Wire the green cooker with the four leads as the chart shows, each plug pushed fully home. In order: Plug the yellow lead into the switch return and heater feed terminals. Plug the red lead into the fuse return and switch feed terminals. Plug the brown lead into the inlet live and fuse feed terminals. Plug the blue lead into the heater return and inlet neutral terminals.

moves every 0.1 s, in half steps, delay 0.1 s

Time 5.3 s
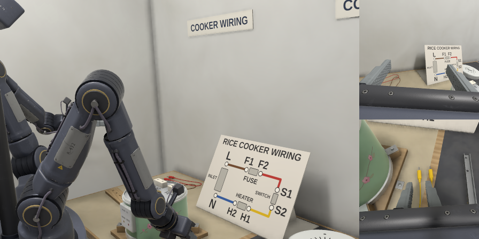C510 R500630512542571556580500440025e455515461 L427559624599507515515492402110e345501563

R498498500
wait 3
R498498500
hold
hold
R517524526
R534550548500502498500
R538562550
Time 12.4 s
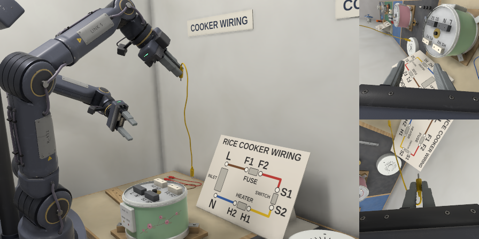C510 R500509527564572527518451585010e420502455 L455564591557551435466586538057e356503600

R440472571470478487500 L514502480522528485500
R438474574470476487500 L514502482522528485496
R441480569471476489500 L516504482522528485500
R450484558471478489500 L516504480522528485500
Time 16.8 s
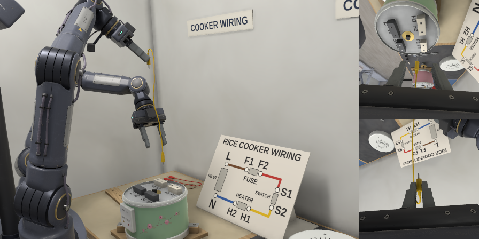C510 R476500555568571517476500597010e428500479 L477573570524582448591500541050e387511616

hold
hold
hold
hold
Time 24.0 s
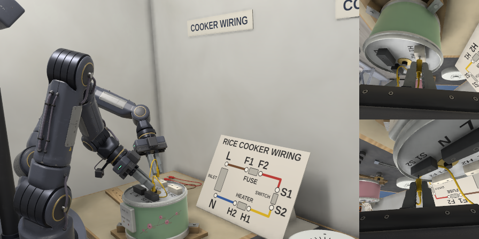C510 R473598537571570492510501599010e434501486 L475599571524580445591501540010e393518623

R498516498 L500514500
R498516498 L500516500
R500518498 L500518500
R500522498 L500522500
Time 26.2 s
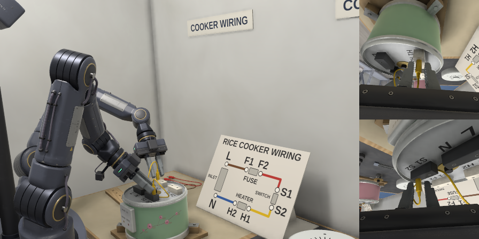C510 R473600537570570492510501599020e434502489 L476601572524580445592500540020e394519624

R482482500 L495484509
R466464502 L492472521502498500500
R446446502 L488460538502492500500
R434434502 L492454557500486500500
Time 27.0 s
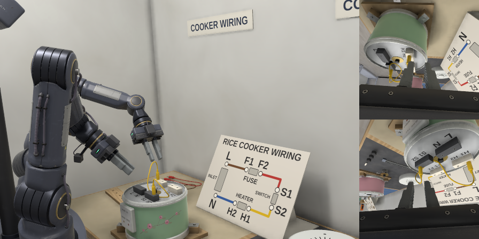C510 R456583538571570492510501599020e426499477 L474589590532580449585500553020e383515622

R487480489 L527498612500470500500
L529508613500470500500
L531516609502472500500
L532520607502472500500
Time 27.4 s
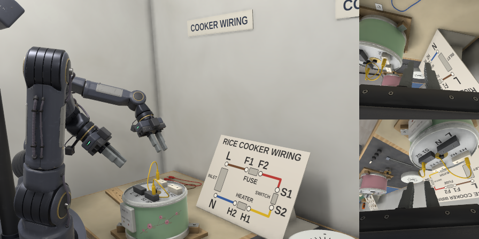C510 R452577536570571492510501599020e424499472 L480588613541580457572501570020e382517625

L535524609502470500500
L537528609500470500500
L536534605500470500500
L536538605502470500500
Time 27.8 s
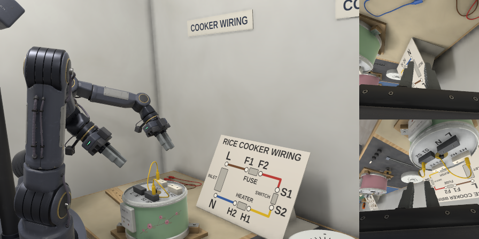C510 R453577536570570492510502599020e424499472 L487593636549580466556501583020e387523631

L536540601502470500500
L536544601502470500500
L533552597502470500500
L533560593502470500500
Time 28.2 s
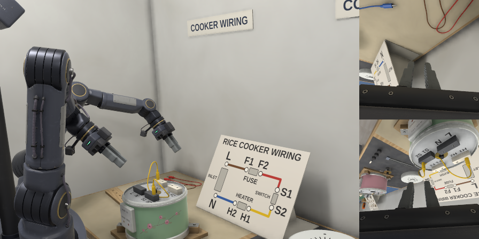C510 R453577536570570492510501599020e424499472 L494602657555581477538501593020e395533636

L528568583502472500500
L525576574502470500500
L518576554502470498500
L512564531502472498500
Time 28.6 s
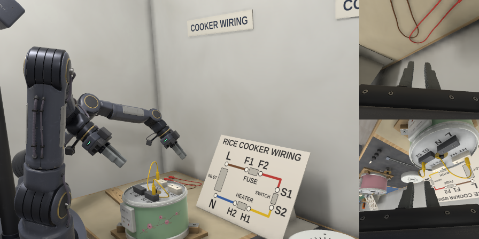C510 R453577536570570492510502599020e424499472 L500617676558581490518500598020e404546640

L504552516500476500500
L501534506500484500500
L500518500
hold
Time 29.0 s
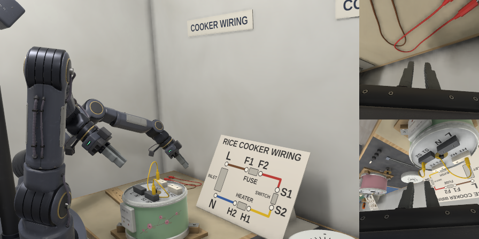C510 R453577536570570492510502599020e424499472 L502628681559581499501500600020e407551641

hold
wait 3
L500496496
hold
hold
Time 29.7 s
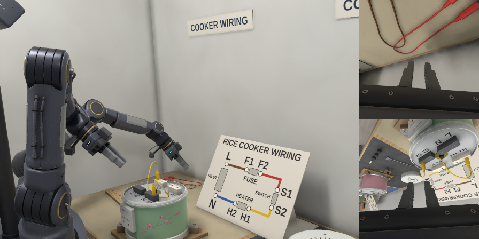C510 R453577536570570492510502599020e424499473 L502629681559581500501500600020e407551641

hold
L518538496
L534576494
R500500498 L533586492500500502500
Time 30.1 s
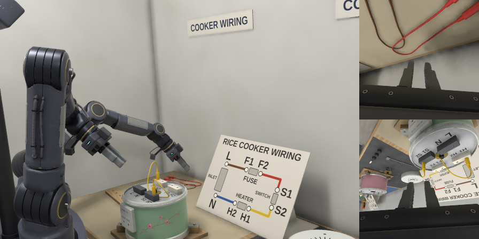C510 R452577536571570492510501599020e424499473 L504634680559581499501500600020e408553641

L520558498
L508530497
hold
hold
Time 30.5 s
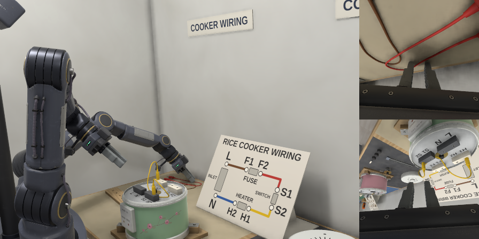C510 R452577536570570492510502599020e424499472 L508645680559581500501500600020e414564641

L500498498500500500480
hold
hold
hold
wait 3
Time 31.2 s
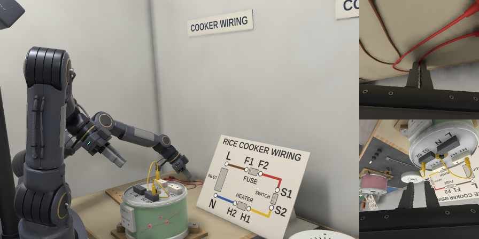C510 R452577536570570492510502599020e424499472 L508645680559581500501500600001e414564641

L498498498
hold
hold
hold
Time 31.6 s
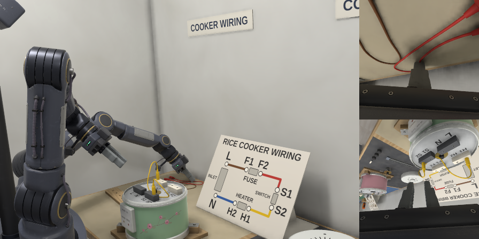C510 R453577536570570492510502599020e424499473 L508645680559581500501500600000e414564641

R500498498500494500500 L498482498
R502496500498488502504 L498466496
R504496500498482502500 L497442492
R504496502498476502506 L497428488500498500500
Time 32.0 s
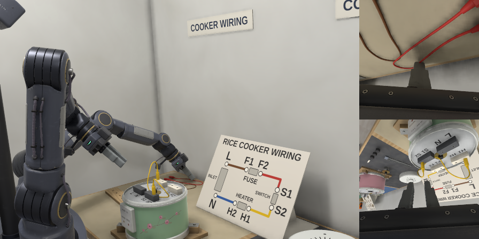C510 R453577536570571494506502600020e424499471 L508642680559581500500500600000e414562641

R506494501498472502500 L494410485500496500500
R508492501498472502508 L492398479
R508490501498472502500 L489388473500496500500
R508490503498472502503 L488390469
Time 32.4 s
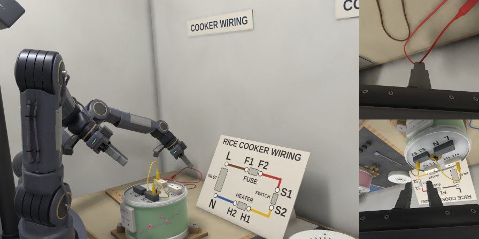C510 R454576537569572506488504599028e422501463 L507625677559581501499500600000e410549638

R508492503498472502500 L488390465500496500500
R508492503498472502500 L486392463
R506492501500472502500 L484394462500496502500
R506492503500472502504 L483394460
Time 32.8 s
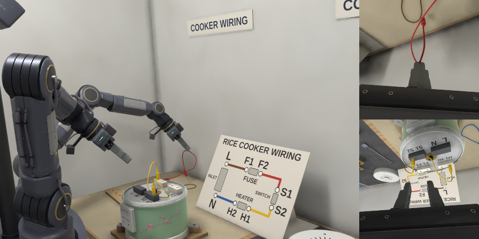C510 R456575538565573518468505595031e419503454 L505602671559581503496500600000e405533631

R508492501498472502500 L483392458500496500500
R506492503498472502503 L483398456500496500500
R506492503498474502500 L483400454500496500500
R506492501498474502500 L480402448
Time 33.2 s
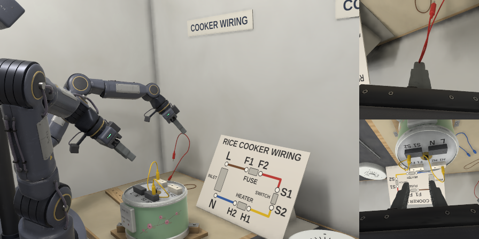C510 R458573539559575530449505586038e416505446 L501581663558581505493500600000e399521623

R506490501498472502500 L477408442500496500500
R506490503498472500504 L474410434
R506492503498472500500 L472414427500496502500
R506492503498472502503 L471418425
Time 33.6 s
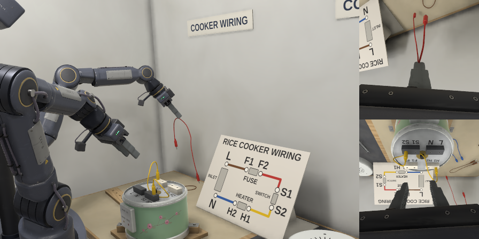C510 R460571539551576540434505575042e413507442 L497561651558581506490500600000e392512615

R506492501498472502500 L471426421498496500500
R504492502498472502500 L468428417498496500500
R504492504498472502500 L464434414500496500500
R504492504498472502505 L464436412500496500500
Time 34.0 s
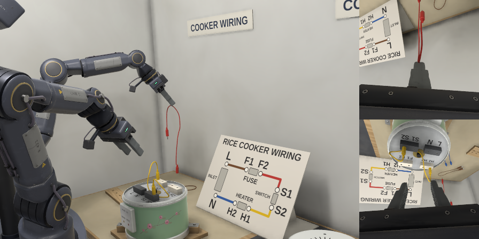C510 R461570540541577548420505560045e412509439 L491546635558581507487500599000e383506607

R504494504498472502500 L466440411
R506494503498472500500 L466444411500498502500
R506494501498472500500 L463448408500496500500
R504492502498472502500 L463448404500496500500
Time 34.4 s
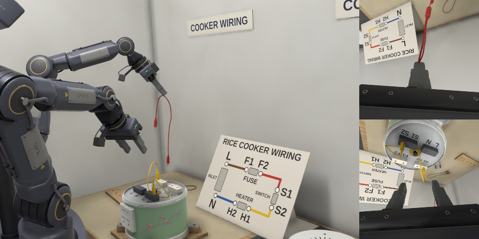C510 R463569541529579554410504543050e413509439 L484533617557582509485500599000e375503602

R504494502498472502500 L463452406500496500500
R506494503498470502500 L463452404
R506494503498472500500 L461454402498496500500
R505494506498472500500 L460456400
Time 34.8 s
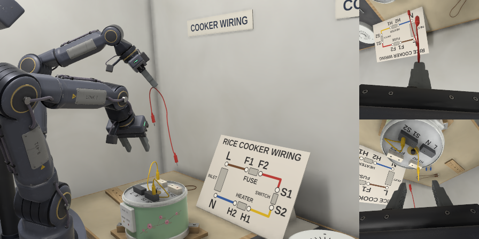C510 R465568542516580558403503523050e415508441 L477523597557581511482499598000e370501599

R505498506496472502500 L460460400500496502500
R505498506498470502500 L461462402500496502500
R503502506498472502500 L466466411500496500500
R501504506498472500500 L469472423500496500500
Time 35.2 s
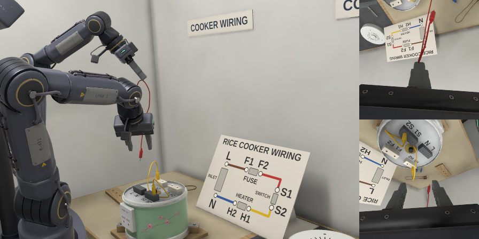C510 R466567543503581559400502503050e418505447 L469515576556582512479500598000e371500595

R497506506498472502500 L472476435
R497506506498474502500 L478482446500498500500
R494504505498478502500 L481486460500498500500
R494502503498484500500 L487490471
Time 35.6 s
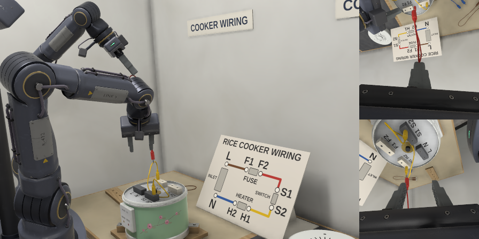C510 R466568544491581557401500483050e420502455 L464510562556582514477500597000e374500592

L492494485500498500500
R498500500500498500500 L495498494
hold
hold
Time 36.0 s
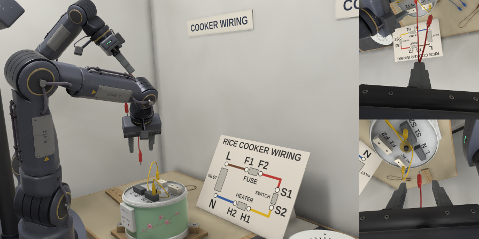C510 R466569545486582556403500476050e421502458 L463509558556582515476499597000e375499590

hold
hold
R496500498
L496500502
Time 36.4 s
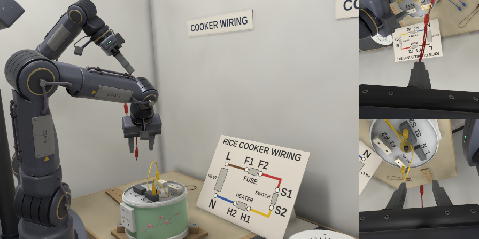C510 R466569545486582556403499476050e421502458 L463509558556582514476499597000e375499590

hold
hold
hold
hold
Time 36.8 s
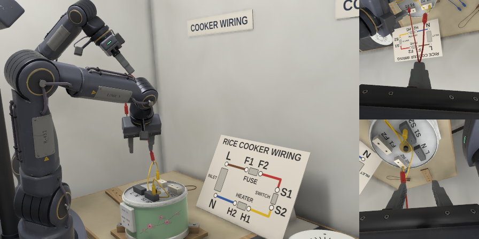C510 R466569544486582556403499476050e421502457 L463509559556582514476499597000e375499590

hold
hold
hold
hold
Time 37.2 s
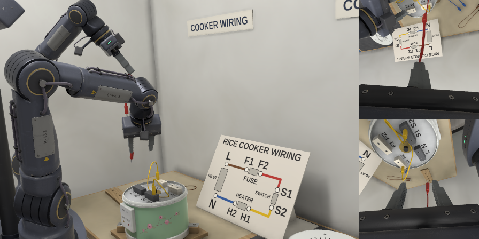C510 R466569544486582556403499476050e421502457 L463509559556582514476499597000e375499590

hold
hold
hold
hold
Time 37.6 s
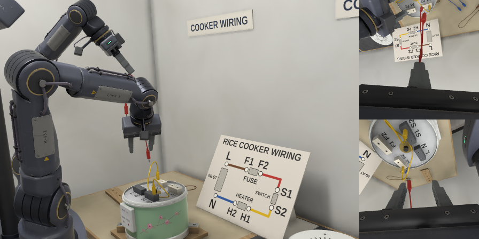C510 R466569544486582556403499476050e421502457 L463509559556582514476499597000e375499590

hold
hold
hold
hold
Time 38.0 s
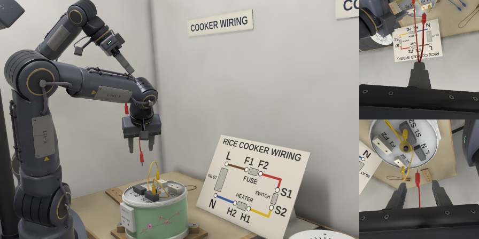C510 R466569544486582556403499476050e421502457 L463509559556582514476499597000e375499590

hold
hold
hold
hold
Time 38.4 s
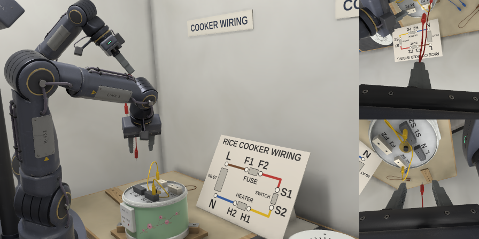C510 R466569544486582556403499476050e421502457 L463509559556582514476499597000e375499590

hold
hold
hold
hold
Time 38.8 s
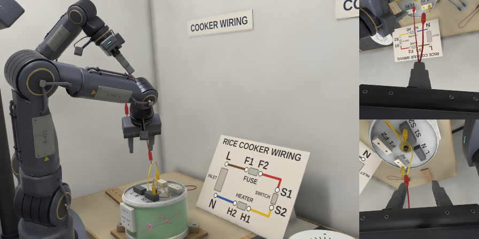C510 R466569544486582556403499476050e421502457 L463509559556582514476499597000e375499590

hold
hold
hold
hold
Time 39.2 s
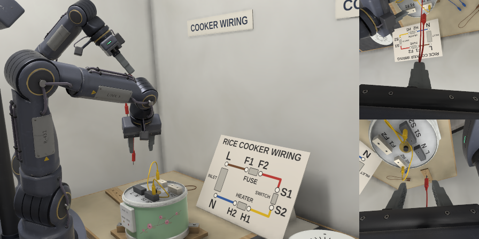C510 R466569544486582556403499476050e421502457 L463509559556582514476499597000e375499590

hold
hold
hold
hold
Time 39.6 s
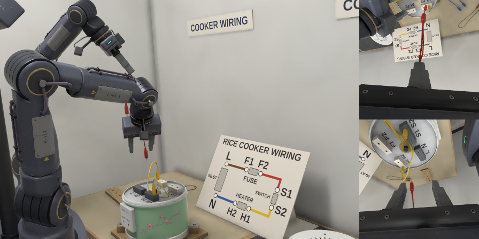C510 R466569544486582556403499476050e421502457 L463509559556582514476499597000e375499590

hold
hold
hold
hold
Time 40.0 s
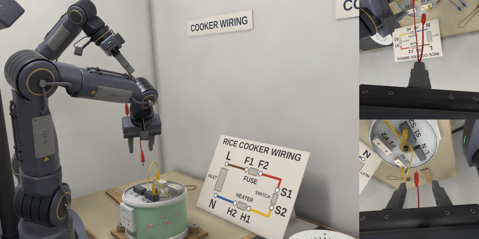C510 R466569544486582556403499476050e421502457 L463509559556582514476499597000e375499590

hold
hold
hold
hold
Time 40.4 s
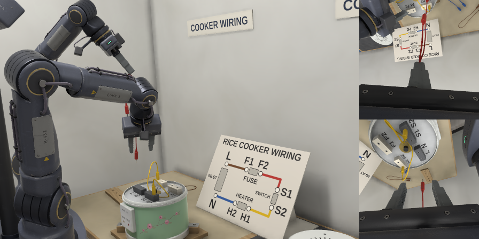C510 R466569544486582556403499476050e421502457 L463509559556582514476499597000e375499590

hold
hold
hold
hold
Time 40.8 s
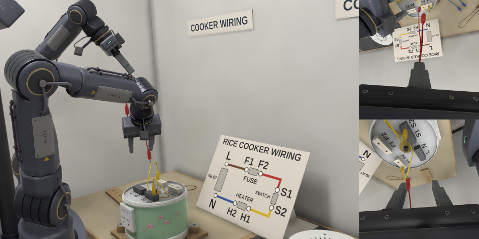C510 R466569544486582556403499476050e421502457 L463509559556582514476499597000e375499590

hold
hold
hold
hold
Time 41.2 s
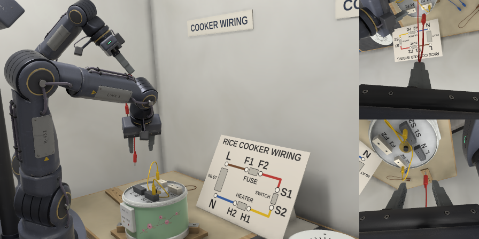C510 R466569544486582556403499476050e421502457 L463509559556582514476499597000e375499590

hold
hold
hold
hold
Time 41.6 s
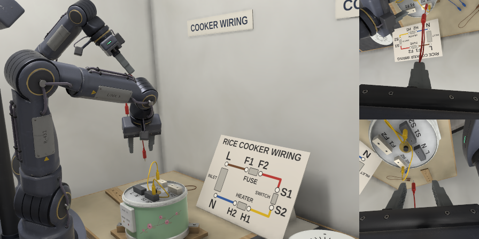C510 R466569544486582556403499476050e421502457 L463509559556582514476499597000e375499590

hold
hold
hold
hold
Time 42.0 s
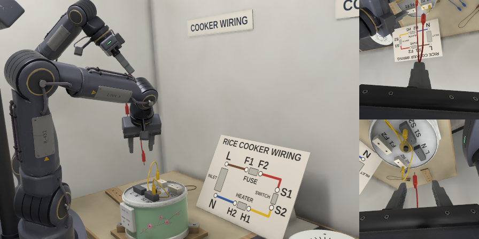C510 R466569544486582556403499476050e421502457 L463509559556582514476499597000e375499590

hold
hold
hold
hold
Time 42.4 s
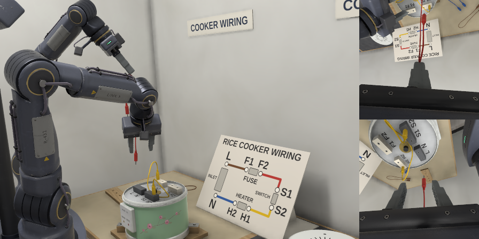C510 R466569544486582556403499476050e421502457 L463509559556582514476499597000e375499590

hold
hold
hold
hold
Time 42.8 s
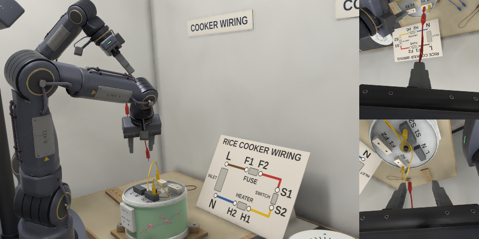C510 R466569544486582556403499476050e421502457 L463509559556582514476499597000e375499590

hold
hold
hold
hold
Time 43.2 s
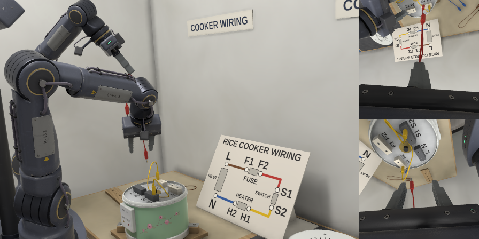C510 R466569544486582556403499476050e421502457 L463509559556582514476499597000e375499590

hold
hold
hold
hold
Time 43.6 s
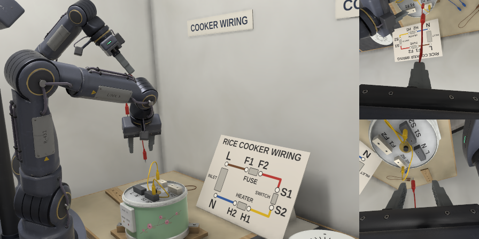C510 R466569544486582556403499476050e421502457 L463509559556582514476499597000e375499590

hold
hold
hold
hold
